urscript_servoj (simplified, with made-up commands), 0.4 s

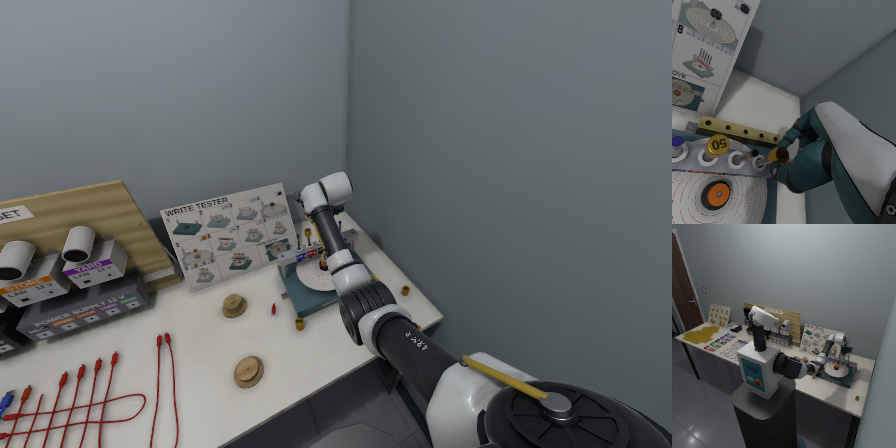R joints 48 6 66 -7 -78 15, 662 -317 224, 0 -2 -100, 94 -34 0, 9, tips 15 30 124, 15 62 125, 6 45 63, -10 43 56, -22 41 51. Torso joints 421. Base. Camera 72 -43 736, 70 -35 -62, -45 -89 0
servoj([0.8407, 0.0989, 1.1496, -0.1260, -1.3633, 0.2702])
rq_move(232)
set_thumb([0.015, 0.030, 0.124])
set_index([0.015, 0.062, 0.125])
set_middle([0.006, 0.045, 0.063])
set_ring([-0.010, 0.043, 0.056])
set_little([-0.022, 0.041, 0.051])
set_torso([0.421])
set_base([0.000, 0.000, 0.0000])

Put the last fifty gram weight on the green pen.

servoj([0.8404, 0.0982, 1.1481, -0.1264, -1.3611, 0.2712])
rq_move(217)
set_thumb([0.015, 0.027, 0.124])
set_index([0.015, 0.066, 0.125])
set_ring([-0.011, 0.043, 0.055])
set_little([-0.021, 0.041, 0.052])
set_base([0.000, 0.000, -0.0003])
